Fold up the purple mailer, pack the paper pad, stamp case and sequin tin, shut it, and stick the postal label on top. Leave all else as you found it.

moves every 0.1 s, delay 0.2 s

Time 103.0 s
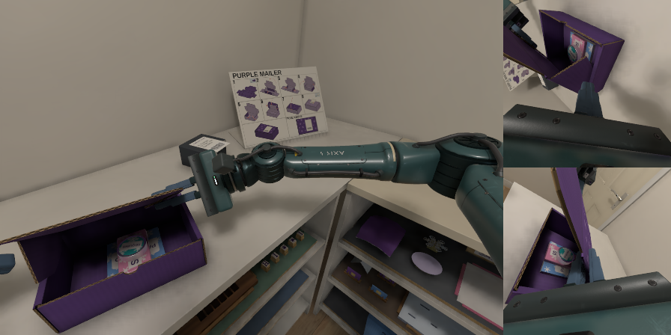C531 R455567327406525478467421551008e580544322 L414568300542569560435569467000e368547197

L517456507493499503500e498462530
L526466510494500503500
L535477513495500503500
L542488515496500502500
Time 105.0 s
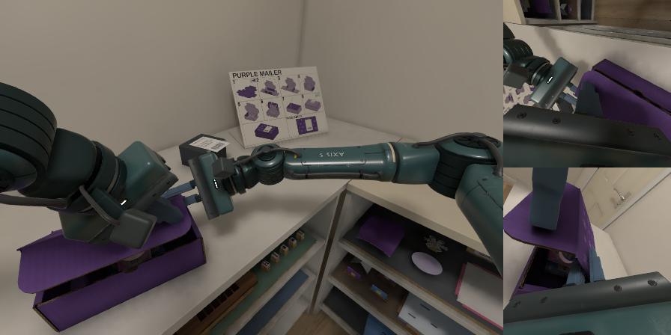C531 R456569327406527478465420549010e580544322 L471562313529580552426553458000e392496250

R500497499500500503500 L490517514508500506500
R501499497502500504500 L491514513507500505500
R502504495505500505500 L493512510505499504500e503503509
R503510494509499506500 L497512503e503503508
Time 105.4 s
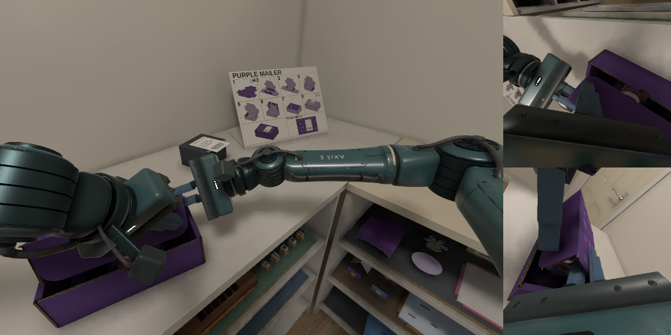C531 R455569327405525480468418548009e580545322 L468568318523575562421552466000e395496253

R504515492513499507500 L501510497e502504507
R504517492514499508500 L503510493e501505507
R504517494512499507500 L503509493e501504507
R503513495507499504500 L501506496e501503505
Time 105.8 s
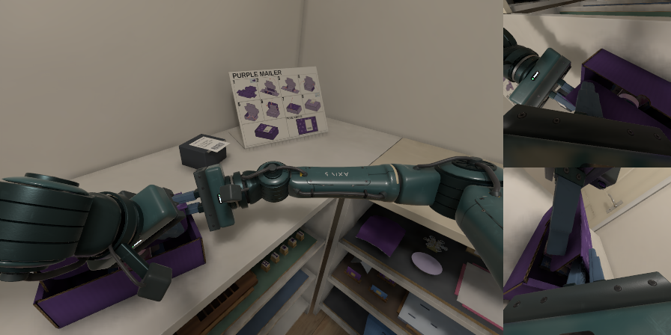C531 R456572326403517484478409534008e583553321 L469574318521574564421551467000e396497257

Le500501501
R501505498500499499500
hold
hold
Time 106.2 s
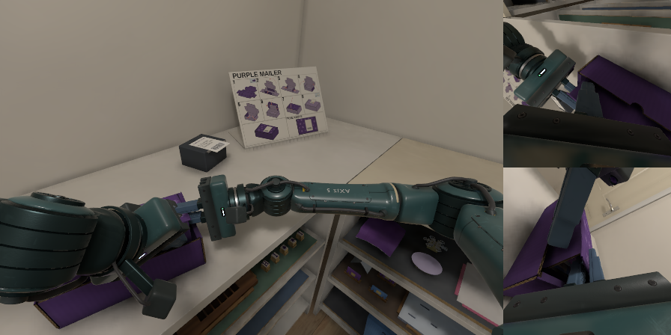C531 R457574325402513485484405525008e584562318 L470576316521574564421551467000e396498259

L497486492494500499500
L496472484487499497500
L490463489484498496500e482497472
R501504498 L482466501484498497500e478512484
